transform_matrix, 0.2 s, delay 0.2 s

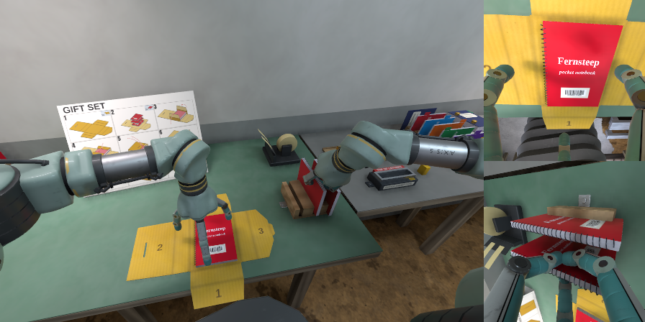R 439 -421 112, 49 -11 -87, -62 65 -43, 5, tips 0 -10 145, 6 1 143, -12 8 146. L 438 -80 61, -11 -2 -99, 32 -95 -2, 140, tips 0 78 147, 68 -39 146, -68 -39 147. Base. Camera 105 -38 553, 72 -31 -62, -40 -92 0
right matrix: -0.613 -0.622 0.488 0.439 -0.749 0.654 -0.107 -0.421 -0.253 -0.431 -0.866 0.112; gripper: 0.005; thumb: 0.000 -0.010 0.145; index: 0.006 0.001 0.143; middle: -0.012 0.008 0.146
left matrix: 0.939 0.325 -0.112 0.438 0.325 -0.946 -0.015 -0.080 -0.111 -0.022 -0.994 0.061; gripper: 0.140; thumb: 0.000 0.078 0.147; index: 0.068 -0.039 0.146; middle: -0.068 -0.039 0.147
base: 0.000 0.000 0.000

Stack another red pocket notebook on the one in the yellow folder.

right matrix: -0.500 -0.678 0.539 0.439 -0.828 0.557 -0.068 -0.403 -0.254 -0.480 -0.839 0.167; gripper: 0.000; thumb: 0.000 0.004 0.137; index: -0.009 -0.004 0.133; middle: 0.010 -0.005 0.132
left matrix: 0.890 0.396 -0.227 0.445 0.382 -0.918 -0.105 -0.050 -0.250 0.007 -0.968 0.101; middle: -0.068 -0.038 0.147
